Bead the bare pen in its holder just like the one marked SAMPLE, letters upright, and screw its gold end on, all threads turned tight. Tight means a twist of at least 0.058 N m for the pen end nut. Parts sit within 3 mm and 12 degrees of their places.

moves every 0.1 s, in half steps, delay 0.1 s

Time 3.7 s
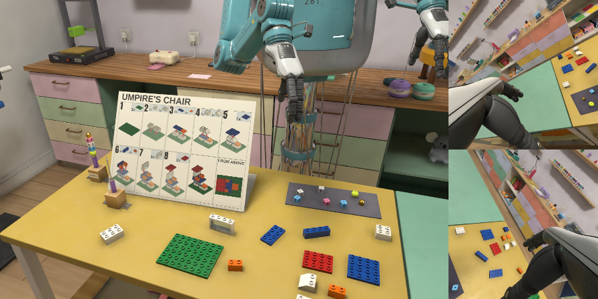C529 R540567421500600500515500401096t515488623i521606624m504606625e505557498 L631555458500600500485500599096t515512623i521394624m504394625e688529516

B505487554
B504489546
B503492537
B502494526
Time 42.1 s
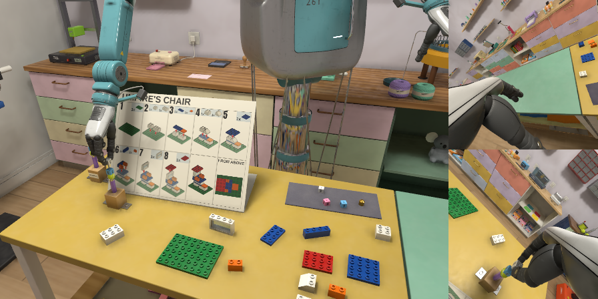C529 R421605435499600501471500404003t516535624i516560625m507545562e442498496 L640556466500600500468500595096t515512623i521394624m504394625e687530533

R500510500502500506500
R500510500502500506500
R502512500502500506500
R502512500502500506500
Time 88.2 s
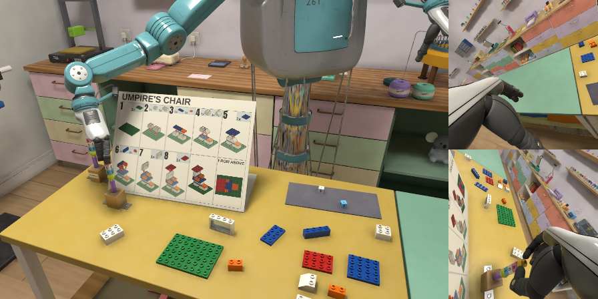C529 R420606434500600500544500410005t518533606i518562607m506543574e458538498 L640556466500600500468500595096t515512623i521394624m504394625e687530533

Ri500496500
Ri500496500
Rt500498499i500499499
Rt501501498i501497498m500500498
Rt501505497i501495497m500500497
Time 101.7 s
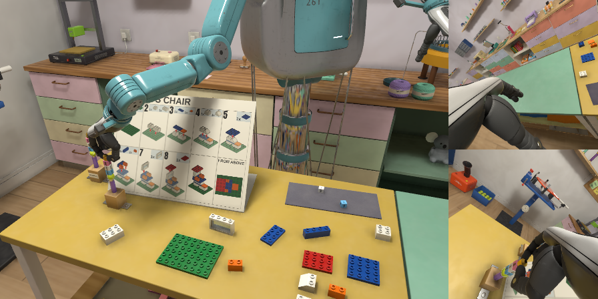C529 R421606435500600500409500542006t518532606i518560608m507545562e492552480 L640556466500600500468500595096t515512623i521394624m504394625e687530533

R496500500500390500500t499496500i499504500e502554602
R496500500500386500500t500498500m500499504
R496500500498386500500m500498507
R498500498498386500500m500498508
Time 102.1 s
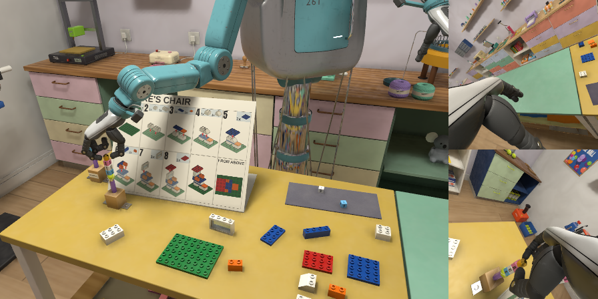C529 R420606435500600501407500464010t517529606i518564608m507544566e489561501 L640556466500600500468500595096t515512623i521394624m504394625e687530533

R498500496498386498500m500500506
R498500496498386498500m500501505
R498500498498386498500
R498498498498388498500
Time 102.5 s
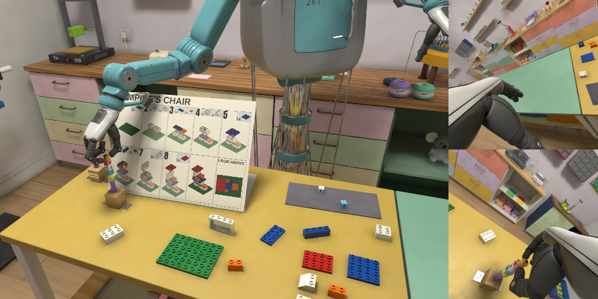C529 R421606434499600501463501407010t517529606i517564608m507544573e471554514 L640556466500600500468500595096t515512623i521394624m504394625e687530533

R498498498500392498500
R498498498500402498500
R498498496498410496500
R498496498498440498500
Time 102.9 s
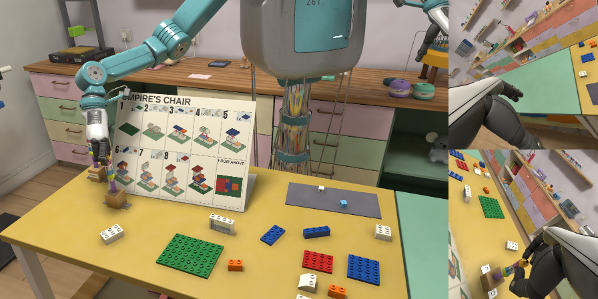C529 R421607434500600501533501406010t517529606i517564608m507544573e458541504 L640556466500600500468500595096t515512623i521394624m504394625e687530533

R498496500498474500500
Rm500500501
hold
R500498500
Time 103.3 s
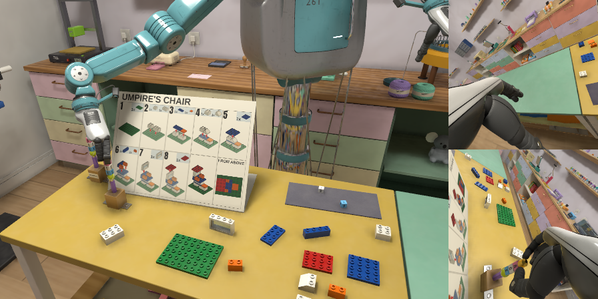C529 R420606434500600499544500410010t517529606i517564608m507544574e457538500 L640556466500600500468500595096t515512623i521394624m504394625e687530533

hold
hold
Rt500504500i501495499
Rt500505500
Ri501495500
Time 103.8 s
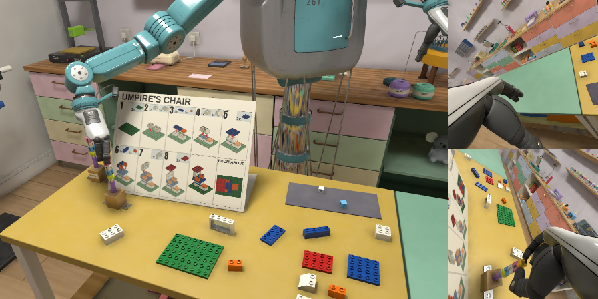C529 R420606434500600500544500410008t517530606i518562608m507544574e457538500 L640556466500600500468500595096t515512623i521394624m504394625e687530533

Rt500503500i500495500
Rt500498500i500499500
Rt500501498i500498498m500500498
Rt501504497i501496497m500500497
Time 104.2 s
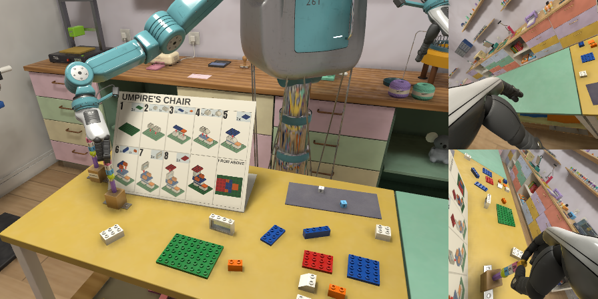C529 R420606434500600500544500410005t517532606i518559608m507544574e457538500 L640556466500600500468500595096t515512623i521394624m504394625e687530533

Rt501506497i501495497
R500502500500512500500t501506498i501494498m500500497
R500502500502544500500t500506498i501493497m500500497
R500502502502572500500m500500497e531556574
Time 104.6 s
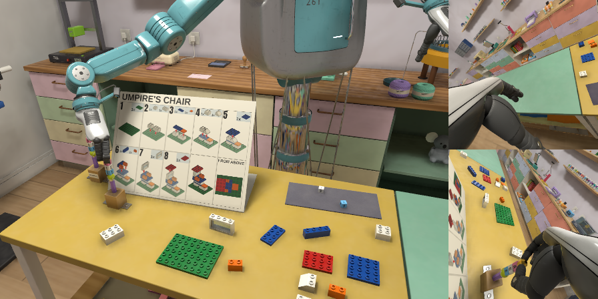C529 R420606434500600500532500405003t518534606i518558607m507544570e458541504 L640556465500600500468500595096t515512623i521394624m504394625e687530533

R500502504500592500500m500500497
R500502504498604500500m500500497e557560558
R500502502498610500500
R500502502500614500500m500500497e585558491
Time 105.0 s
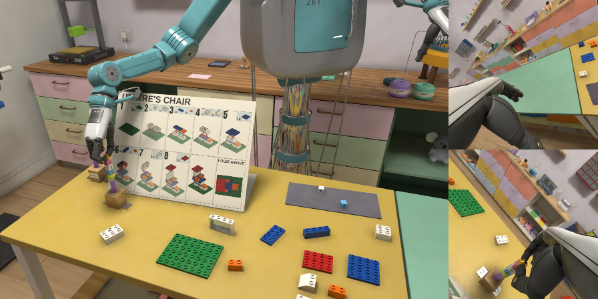C529 R420606435501600500463501407002t517534606i518558607m507544567e468553516 L640555466500600500468500595096t515512623i521394624m504394625e687529533

R500500502500618502500
R502502502500618502500
R502502500500618502500m500501498
R502502502502618500500
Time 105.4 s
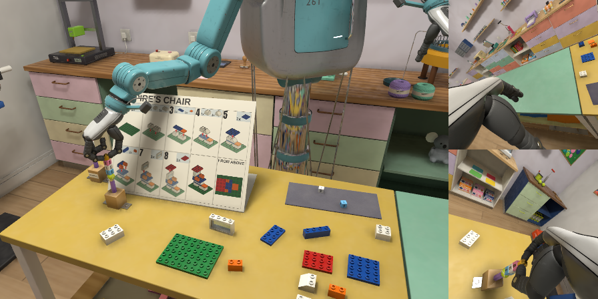C529 R420606435501600499406500465002t517534606i518558607m507544564e486561503 L640556466500600500468500595096t515512623i521394624m504394625e687530533

R504502500502618500500
R504502500504618500500
R504500500504592502500
R502500500502548502500
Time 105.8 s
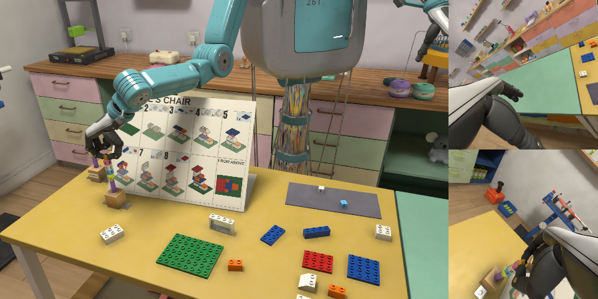C529 R421606435501600499409501540003t517534606i518558607m507545563e491553482 L640556465500600500468500595096t515512623i521394624m504394625e687530533

hold
hold
R500500500502500500500t501505498i501494497
Rt501503499i501495498
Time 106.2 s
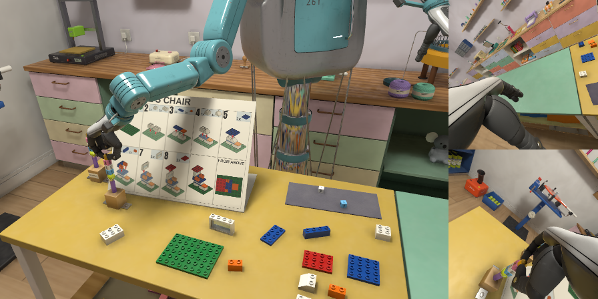C529 R421606435500600500411500546003t517534606i518558608m507545563e490552480 L640556466500600500468500595096t515512623i521394624m504394625e687530533

hold
Ri501496498
Rt500501499i500498499
R500502500500494500500t500499500i500501500
R500502498500458500500
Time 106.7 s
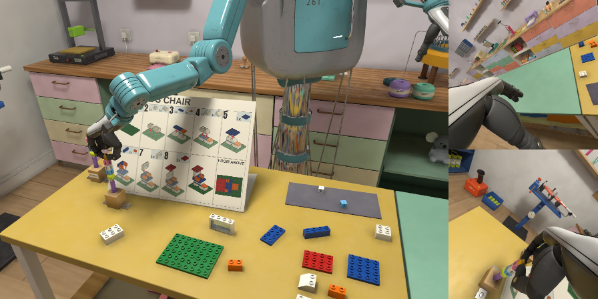C529 R421606435500600500411500545003t517534606i518559608m507545563e490552480 L640556466500600500468500595096t515512623i521394624m504394625e687530533

R500502498500414498500t500497501i500502500e505548582
R498502500500390500500t500497500i500502500
R498500500498384500500t499496500i499504499
R498498498498384500500t500498500i499504500m500499503
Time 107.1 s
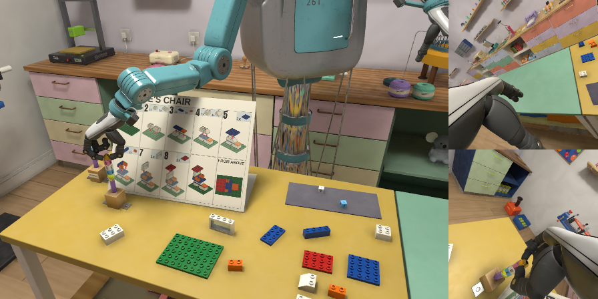C529 R421607435500600501403500477008t517530606i518562608m507545563e489560499 L640556466500600500468500595096t515512623i521394624m504394625e687530533

R498498498498384500500m500499507
R498498498498382500500m500498507
R498498498498382498500m499499507
R498498498498386498500m499500505
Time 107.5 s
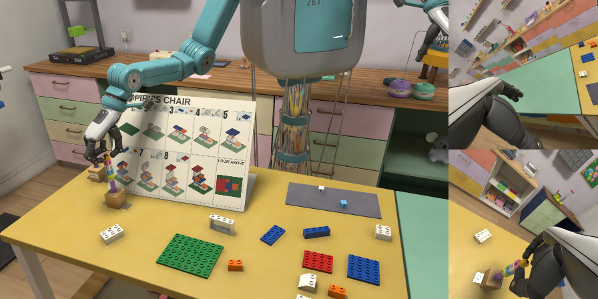C529 R421606435500600501452501412010t517529607i518564608m507543570e472556515 L640555466500600500468500595096t515512623i521394624m504394625e687530533

R498500498498390498500
R498498498498396498500
R500496496498404498500
R500496496498420498500
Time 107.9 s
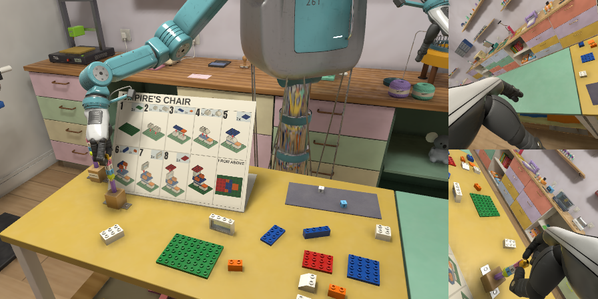C529 R421607434500600500524501403010t517529607i517565608m506543573e458543508 L640556466500600500468500595096t515512623i521394624m504394625e687530533

R500496498498454500500m500500501
R500498500500482500500
R500500502
hold
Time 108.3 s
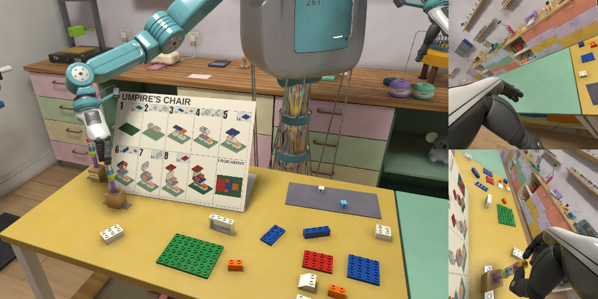C529 R421606434500600500544500410010t517529607i517565608m506543574e456538500 L640556466500600500468500595096t515512623i521394624m504394625e687530533

Rt500501500i500499500
Rt500505500i501495500
R498500502
Ri500495500
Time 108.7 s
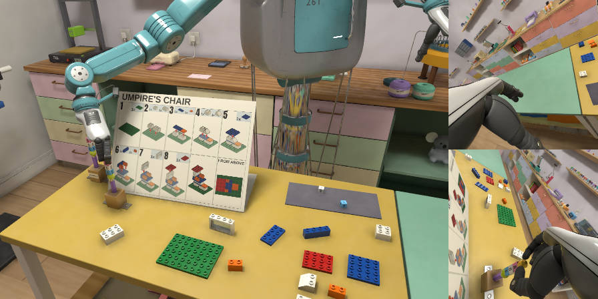C529 R421606434500600500544500410005t517532607i518561608m506543574e456537500 L640556466500600500468500595096t515512623i521394624m504394625e687530533

Rt500502500i500495500
Rt500498499i500498499
Rt501506496i502492495m500500498
Rt502514492i503486491m500500497
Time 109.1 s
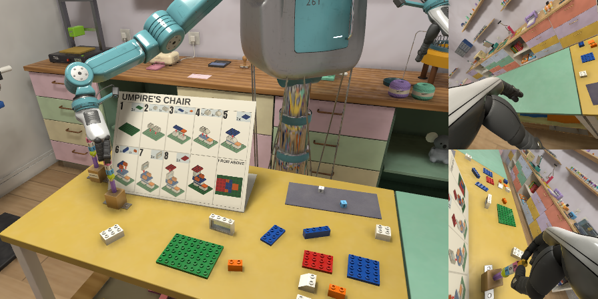C529 R420606434500600500544500410003t517533606i518558607m506543574e456537500 L640556466500600500468500595096t515512623i521394624m504394625e687530533

Rt502518490i503483489m500500497
Rm500500497
R500500500500502500500t502519489i503481488m500500497
R500500500500524500500m500500497
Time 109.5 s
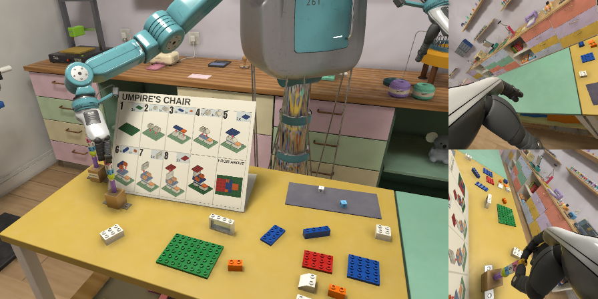C529 R420606434500600500543500410001t518535606i520559608m506543570e456538500 L640556466500600500468500595096t515512623i521394624m504394625e687530533

R500500500500558500500m500500497e522548565
R500502502500580500500m500500497
R500500504500594500500
R500500502500600500500m500500497e551552547
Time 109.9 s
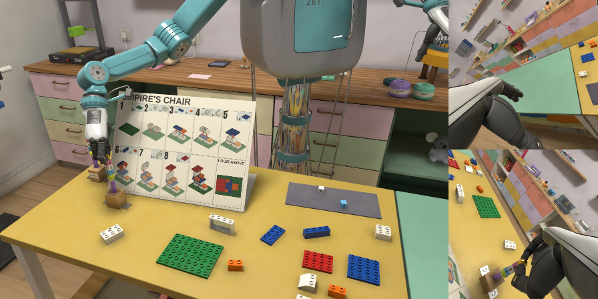C529 R420606434500600500494500400001t518535606i519558608m506543566e462547514 L640556466500600500468500595096t515512623i521394624m504394625e687530533

R500500500500602500500
R500500500500602500500
R502500500500602502500m500501498
R502500500500604502500
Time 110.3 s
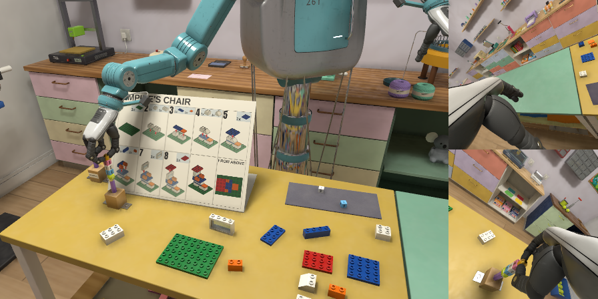C529 R420606435501600500429500429001t518535606i519558608m506543564e476557514 L640556466500600500468500595096t515512623i521394624m504394625e687530533

R502500500502604500500
R502500500502602500500
R502500498502602500500
R502500498502594500500
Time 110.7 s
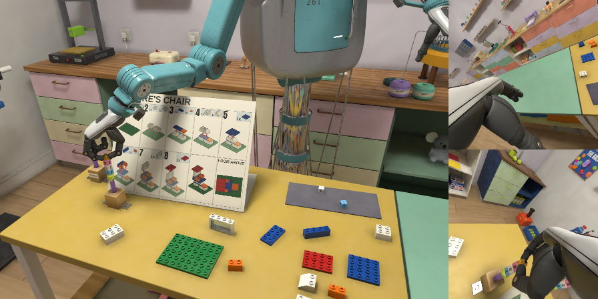C529 R420606435500600499400500495002t517535606i519558608m506544563e488559497 L640556466500600500468500595096t515512623i521394624m504394625e687530533

R502500498502570500500
R502500500504548500500
R502500500502536498500
R502500500502530498500
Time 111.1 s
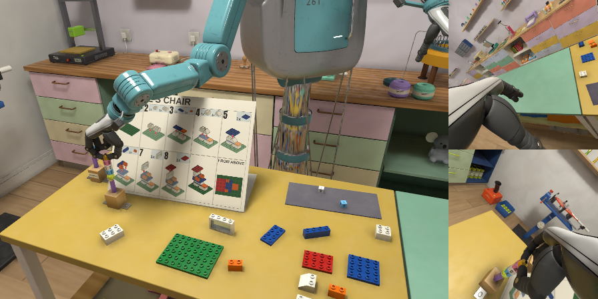C529 R421606435500600500406500535002t515535606i519558608m506544563e490554485 L640556466500600500468500595096t515512623i521394624m504394625e687530533

R502500498500524500500
R502500498500520500500
R500500498500514500500
R500500500500510498500
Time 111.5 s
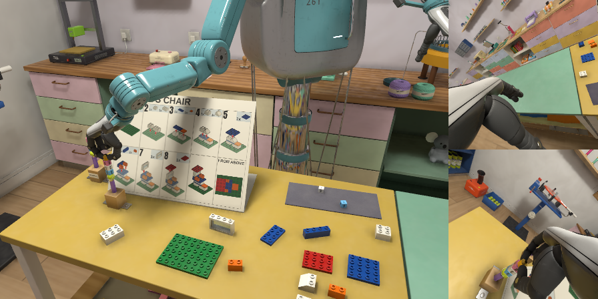C529 R421606435500600500412500548001t515535606i519558608m506544563e489551481 L640556466500600500468500595096t515512623i521394624m504394625e687530533

hold
hold
Rt504512493i502488493
Rt501502499i500498499
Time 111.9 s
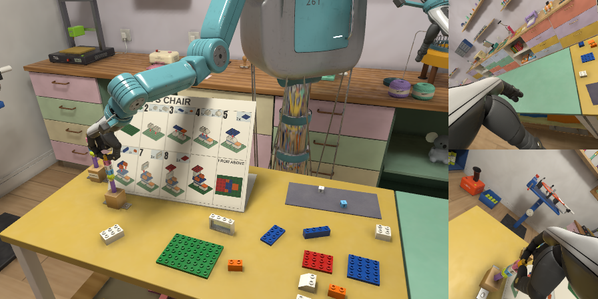C529 R421606435500600500413500550001t515535606i520558608m506544563e488551480 L640556466500600500468500595096t515512623i521394624m504394625e687530533

Rt500499500i500501500
Rt499498500i498502500
Rt500498500i499502500
Rt500497500i499502500
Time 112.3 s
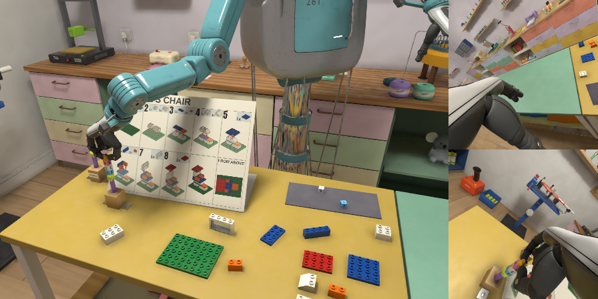C529 R421606435500600500413501550004t514533606i519560608m506544563e488551480 L640556466500600500468500595096t515512623i521394624m504394625e687530533

Rt501492500i499508499m500499503
Rt502493500m500500506
Rt502497500i499505500m500501507
Rt502500500i499501500m500500506
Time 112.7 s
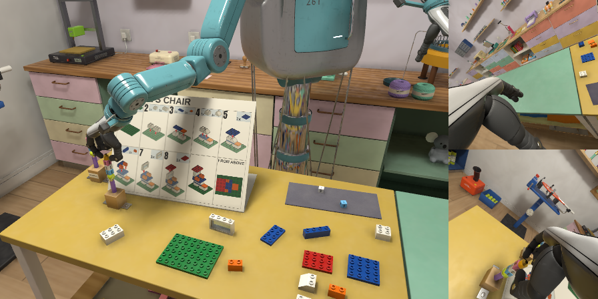C529 R421606435500600500413501550015t516526606i518567608m506544568e488551480 L640556466500600500468500595096t515512623i521394624m504394625e687530533

Rm500500505
Rm500499504
R500492500m500500503
R500474500
